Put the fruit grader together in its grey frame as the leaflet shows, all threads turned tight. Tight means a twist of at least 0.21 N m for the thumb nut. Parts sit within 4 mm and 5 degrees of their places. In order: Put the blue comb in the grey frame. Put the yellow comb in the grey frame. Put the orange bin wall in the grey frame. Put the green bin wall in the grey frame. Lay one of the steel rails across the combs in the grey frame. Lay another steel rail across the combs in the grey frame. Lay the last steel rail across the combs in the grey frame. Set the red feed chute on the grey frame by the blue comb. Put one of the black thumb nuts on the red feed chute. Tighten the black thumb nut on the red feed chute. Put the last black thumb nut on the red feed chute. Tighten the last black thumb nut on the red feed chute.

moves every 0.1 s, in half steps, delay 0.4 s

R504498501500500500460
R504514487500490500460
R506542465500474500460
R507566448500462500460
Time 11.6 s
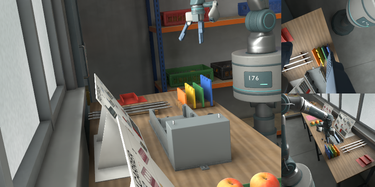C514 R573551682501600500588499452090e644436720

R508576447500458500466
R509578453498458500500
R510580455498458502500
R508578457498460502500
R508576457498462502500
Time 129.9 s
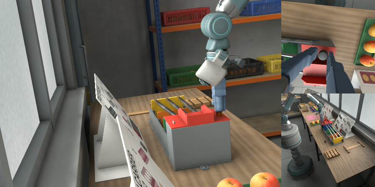C514 R556583501499600500504500400032e628457511

hold
R502496500500500500468
R504496503
R503498505500508500500
R498498502500548502500
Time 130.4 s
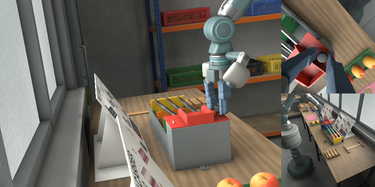C514 R557585502500600500555500417032e627457511

R494498497500592502500
R492498499500616500500
R492498501500622500500
R491498504500622502500
R493498507500622502500
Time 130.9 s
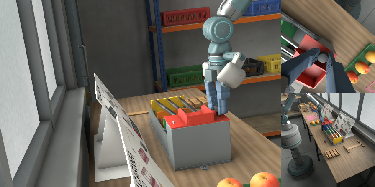C514 R556585502500600500536500407026e627457512

R492498509500620502500
R494498511500620502500
R498498512500620502500
R499498514500622502500
R501498514500622502500
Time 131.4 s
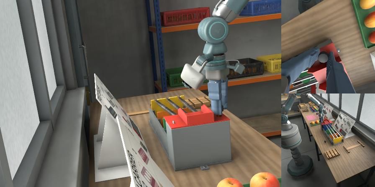C514 R553585503500600500435500424026e625459512

R505498515500620502500
R508498514500620502500
R510498512500620502500
R512498510500620502500
R513498508500612502500
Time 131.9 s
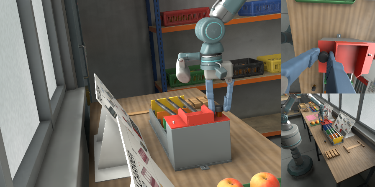C514 R552585506501600500403501522026e624459513

R511498506500572500500
R506498503500528500500
hold
hold
R504498503502500500510
